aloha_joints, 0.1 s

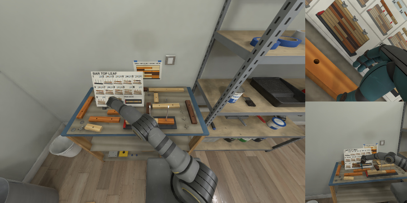R joints -50 65 -7 48 -28 44 63, 542 416 67, 0 0 -100, 100 2 0, 55, tips 12 5 105, 17 72 105, 4 73 105. Torso joints 590. Base. Head 0 47. Camera 19 160 712, 68 0 -73, 0 -100 0
[-0.869, 1.129, -0.128, 0.839, -0.489, 0.777, 1.105, 0.68, 0.012, 0.005, 0.105, 0.017, 0.072, 0.105, 0.004, 0.073, 0.105, 0.590, 0.000, 0.000, 0.000, 0.000, 0.819]

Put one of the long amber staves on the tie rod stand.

[-0.874, 1.177, -0.139, 0.829, -0.495, 0.744, 1.131, 0.68, 0.012, 0.005, 0.105, 0.017, 0.072, 0.105, 0.004, 0.073, 0.105, 0.590, 0.000, 0.000, 0.000, 0.000, 0.819]
